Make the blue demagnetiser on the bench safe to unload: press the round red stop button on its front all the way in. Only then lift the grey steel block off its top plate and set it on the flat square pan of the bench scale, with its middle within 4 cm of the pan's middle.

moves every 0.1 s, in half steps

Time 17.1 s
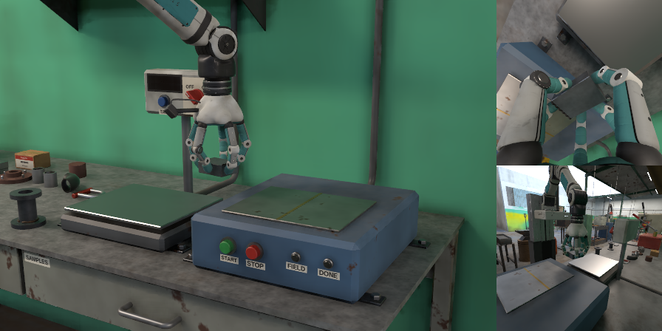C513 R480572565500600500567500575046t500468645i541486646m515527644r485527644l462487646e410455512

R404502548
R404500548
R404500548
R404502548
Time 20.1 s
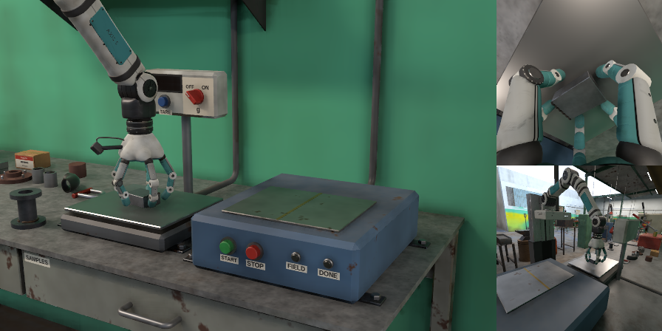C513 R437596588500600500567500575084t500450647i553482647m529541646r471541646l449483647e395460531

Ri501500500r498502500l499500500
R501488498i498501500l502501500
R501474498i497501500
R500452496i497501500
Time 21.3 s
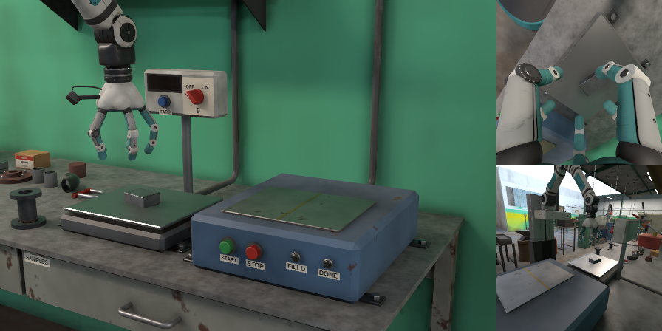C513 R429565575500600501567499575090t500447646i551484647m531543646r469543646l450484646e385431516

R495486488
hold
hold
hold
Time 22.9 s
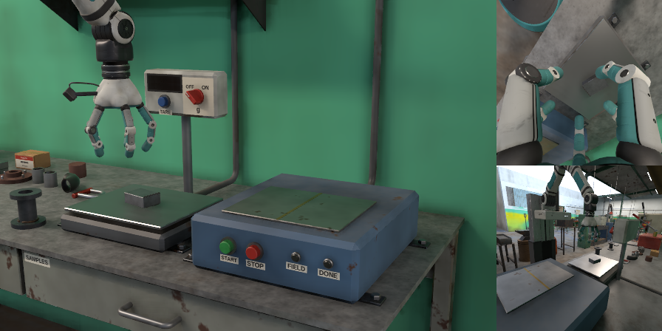C513 R428564573500600500567500575090t500447646i551484647m531543646r469543646l450484646e384430515

done
